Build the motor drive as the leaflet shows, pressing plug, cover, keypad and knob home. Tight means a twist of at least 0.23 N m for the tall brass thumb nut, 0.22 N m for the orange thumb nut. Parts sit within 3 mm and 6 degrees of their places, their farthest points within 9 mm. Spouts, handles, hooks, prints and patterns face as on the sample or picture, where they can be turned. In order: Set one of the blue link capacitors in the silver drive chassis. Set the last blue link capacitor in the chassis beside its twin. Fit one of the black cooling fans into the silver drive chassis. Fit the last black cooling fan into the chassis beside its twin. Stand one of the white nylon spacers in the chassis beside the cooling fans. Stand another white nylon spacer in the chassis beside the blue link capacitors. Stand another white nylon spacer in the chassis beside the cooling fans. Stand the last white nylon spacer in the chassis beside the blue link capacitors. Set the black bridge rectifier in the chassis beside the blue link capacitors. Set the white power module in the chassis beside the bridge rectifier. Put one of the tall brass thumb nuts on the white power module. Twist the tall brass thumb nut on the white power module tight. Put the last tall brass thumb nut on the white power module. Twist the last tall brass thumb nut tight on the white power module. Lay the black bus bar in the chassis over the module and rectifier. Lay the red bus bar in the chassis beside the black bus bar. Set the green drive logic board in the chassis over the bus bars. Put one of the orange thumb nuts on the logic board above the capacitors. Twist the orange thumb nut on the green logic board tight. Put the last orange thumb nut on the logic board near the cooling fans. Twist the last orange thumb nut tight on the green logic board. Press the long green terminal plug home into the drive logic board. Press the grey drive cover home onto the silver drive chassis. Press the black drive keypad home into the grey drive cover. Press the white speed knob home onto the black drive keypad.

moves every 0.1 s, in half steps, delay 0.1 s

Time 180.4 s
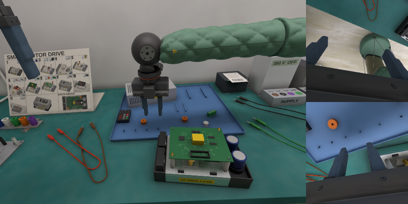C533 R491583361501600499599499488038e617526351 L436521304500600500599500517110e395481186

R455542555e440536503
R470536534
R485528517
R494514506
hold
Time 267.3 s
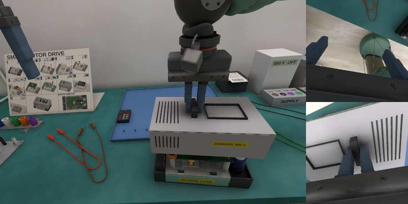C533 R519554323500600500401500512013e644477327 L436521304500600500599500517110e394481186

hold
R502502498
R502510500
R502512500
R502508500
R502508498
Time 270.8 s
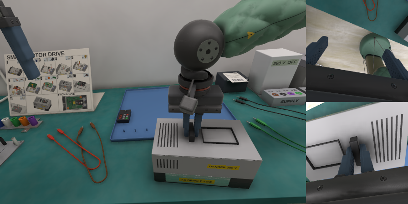C533 R519573323500600500401500512013e641485333 L436521304500600500599500517110e394481186

R502492498
R502490498e492496498
hold
hold
hold
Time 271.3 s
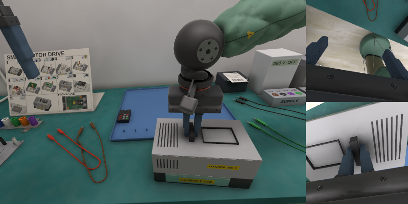C533 R519573323500600500401500512013e641484332 L436521304500600500599500517110e395481186

hold
R502492498
R502496498500500500510
R502496498500500500507
hold
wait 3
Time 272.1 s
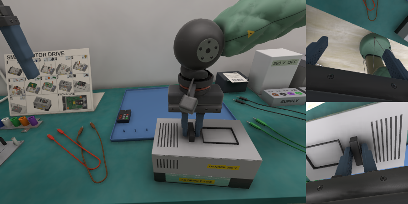C533 R519573323500600500401500512020e641484332 L436521304500600500599500517110e394481186

hold
hold
R502500498
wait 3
R504478498
R502458500
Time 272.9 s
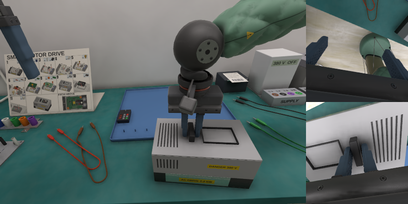C533 R519573323500600500401500512020e641484332 L436521304500600500599500517110e395481186

R494450506500492502500
R481454519500482500500
R460472542500464500500
R438490564500448500500
R430510572500440500500
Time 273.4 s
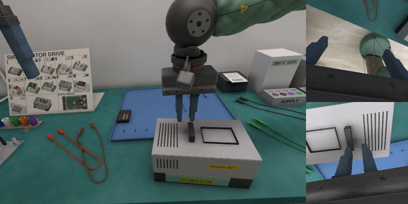C533 R514563328500600500400500497020e639485333 L436521304500600500599500517110e395481186

R426518576500436502540e422562539
R426522574502434502540
R428524572502436502540
R428530572502436502540
R428534574502436502534
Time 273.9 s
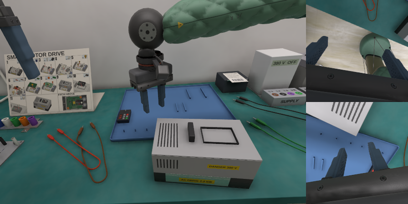C533 R494568348500600499419500442054e620500342 L436521304500600500599500517110e395481186

R428536574502438502500
R430538572502440502500
R430542570502438502500
R432544568502440502500
R439542560502448502500
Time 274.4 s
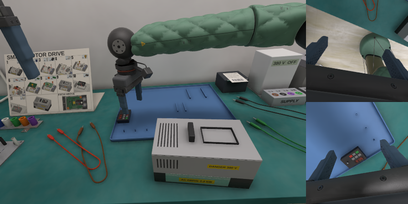C533 R474579369500600499465499406088e599517346 L436521304500600500599500517110e395481186

R453538549502458502500
R470530534502472502500
R483524519504484500500
R494510506502492500500
hold
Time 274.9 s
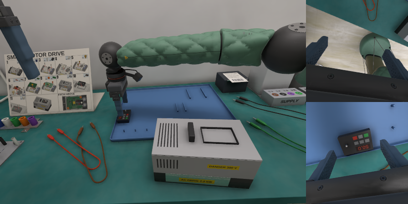C533 R462589381500600500499500400088e584528345 L436521304500600500599500517110e395481186

hold
hold
R502514498
R502528498
R502534500e484522499
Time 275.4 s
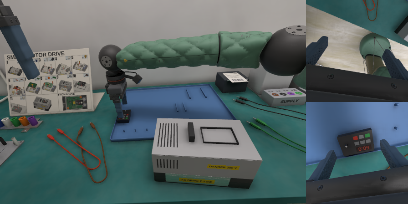C533 R461592381500600500500500400088e583529345 L436521304500600500599500517110e395481186

R502530500
R504522498
R504512498
R502504498
R502500498
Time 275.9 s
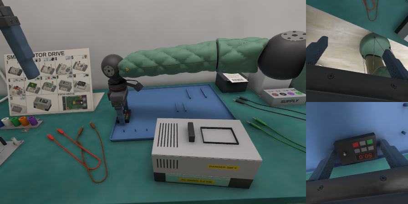C533 R461599381500600500500500400088e583532346 L436521304500600500599500517110e395481186

hold
R502498500502500500460
R502498498502500500460
R502496498500500500460
R504496498500500502460
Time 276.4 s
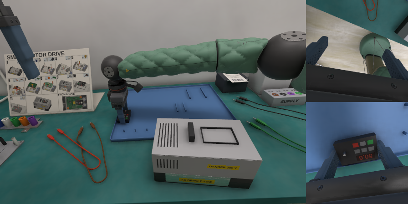C533 R461599381500600500500500400073e583532346 L436521304500600500599500517110e395481186

R504496498500500502490
R502496498500500500490
R502496498500500500490
R502496498
hold
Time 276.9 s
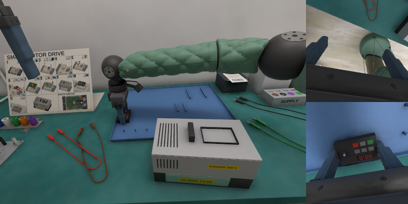C533 R461599381500600500500500400073e584532346 L436521304500600500599500517110e395481186

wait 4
R502494498
hold
hold
hold
R502476498
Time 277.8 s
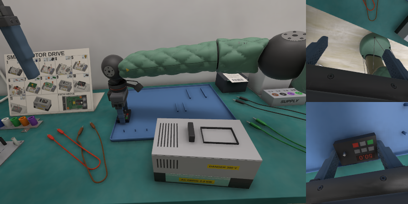C533 R461599381500600500500500400073e584532346 L436521304500600500599500517110e395481186

R506452496500502500500
R519428485500512500500
R536414472500522500500
R556414457500532500500
R569424444498542500500
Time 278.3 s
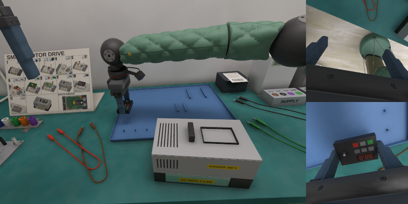C533 R468581375500600501485501401073e593520345 L436521304500600500599500517110e395481186

R575436438498548500500
R579444437498550498500
R582448435498552498500e572448490
R582454431500554500500
R584460429500554500500
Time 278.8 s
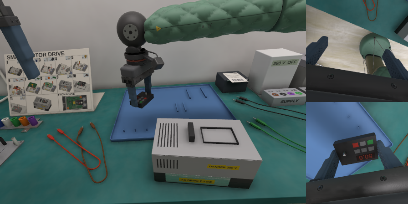C533 R488567360500600501445500417073e611507344 L436521304500600500599500517110e395481186

R586464431498554500500
R588468429498556498500
R588474429498556498500
R590480427498558500500e574456470
R590486427498558500500
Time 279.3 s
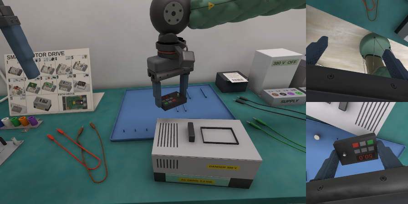C533 R513559339500600501408500461073e640491336 L436521304500600500599500517110e395481186

R592494427498558498500
R586508429498556498500
R575526440500548500500
R557538453500536500500
R534538472498522500500
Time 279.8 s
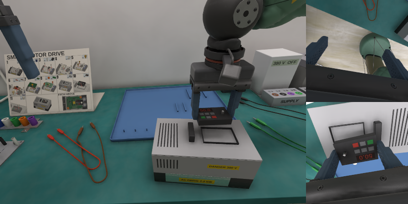C533 R533562323500600501400500504073e656483328 L436521304500600500599500517110e394481186

R515532487498510500500
R506516496e492504504
R504504498e490498501
Re492504504
R502496498
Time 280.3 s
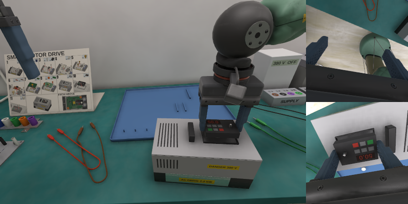C533 R536568321500600500401500511073e659483327 L436521304500600500599500517110e394481186

R502498500
R502504500
R504510500502500498500
R504510498
R502508498500500500500
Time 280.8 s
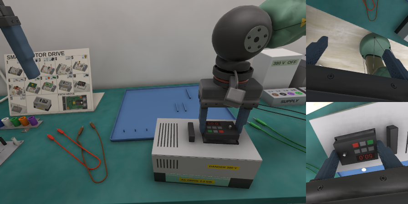C533 R536570321501600501401501511073e658484328 L436521304500600500599500517110e394481186

R502508498
R502506500
hold
hold
R504504498
R504510498
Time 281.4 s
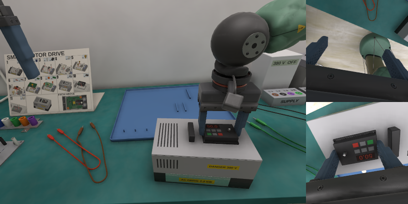C533 R536571321501600500401501511073e658485329 L436521304500600500599500517110e394481186

R504514500
R502520500
R502526500
R504528500
hold
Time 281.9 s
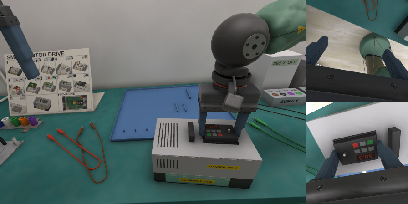C533 R536572321500600500401500511073e658486329 L436521304500600500599500517110e394481186

R504530500
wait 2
R504522500
R504514500
R504506500
R504498500
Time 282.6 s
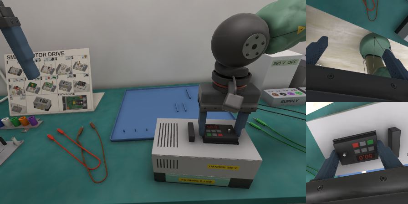C533 R536572321500600500401500511073e658486329 L436521304500600500599500517110e394481186

R504494500
R504492500
hold
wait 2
R504494500
R504496500502500500510
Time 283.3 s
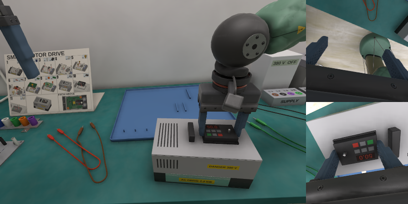C533 R536572321500600500401500511073e659486329 L436521304500600500599500517110e395481186

R504496500502500500509
hold
hold
hold
hold
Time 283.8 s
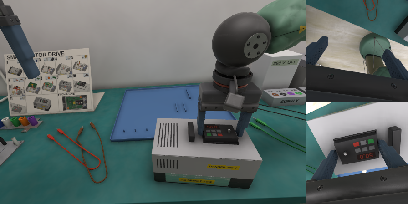C533 R537572321500600501401500511082e659485329 L436521304500600500599500517110e394481186

hold
R502498498
R502500498
hold
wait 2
R502478498
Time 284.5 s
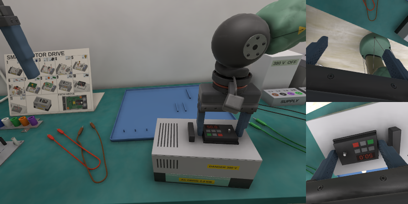C533 R536572321500600501401500511082e658485329 L436521304500600500599500517110e394481186

R502458502
R507452520
R510464541e510502497
R514492569e509518510
R519520587e507536522
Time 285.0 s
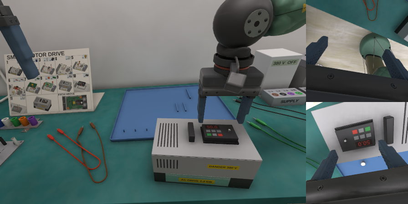C533 R537564326500600501401500511082e661484327 L436521304500600500599500517110e394481186

R519540593e506546528
R519554591500500500460e502550530
R517562585500500502460e498550530
R514566573500500502460
R513566559502500500460
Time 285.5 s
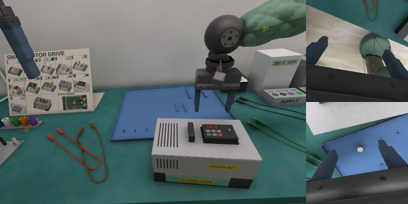C533 R541575351500600500401500511076e664495333 L436521304500600500599500517110e394481186

R511564545502500500480
R505550526
R505534510
R502514500
hold
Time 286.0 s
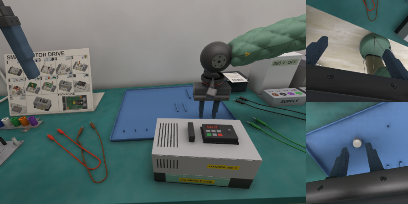C533 R543592362500600500401500511034e664504338 L436521304500600500599500517110e394481185

R502498498
hold
R502500498
R502510498
R502520498
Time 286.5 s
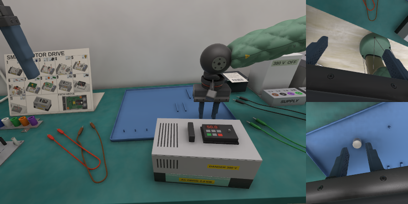C533 R543592362500600500401500511034e663505338 L436521304500600500599500517110e394481186

R502524498
R502524500
R502518500
R502512498
R502506498
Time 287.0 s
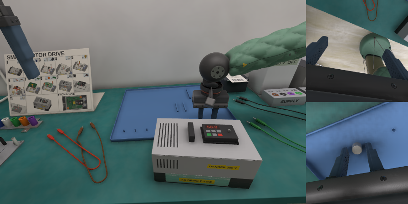C533 R543599362500600500401500511034e663508340 L436521304500600500599500517110e394481186

R502502498e488500503
Re490502503
hold
hold
R502496500500500500466
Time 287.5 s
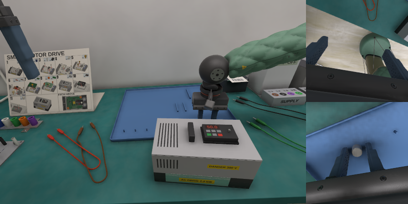C533 R543600362500600500401500511034e662508339 L436521304500600500599500517110e394482186

hold
R502498498
hold
hold
hold
hold
